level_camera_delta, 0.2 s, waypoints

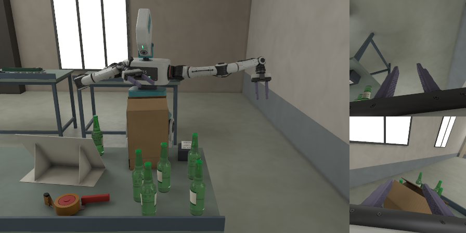R -164 368 1585, 66 24 -71, -73 0 -69, 88. L 619 512 1836, 3 89 -45, 99 -8 -9, 52. Base. Camera 1592, 0 34 94, 100 -1 0

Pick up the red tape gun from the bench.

R500500500 L495505500501500503500 B500500500
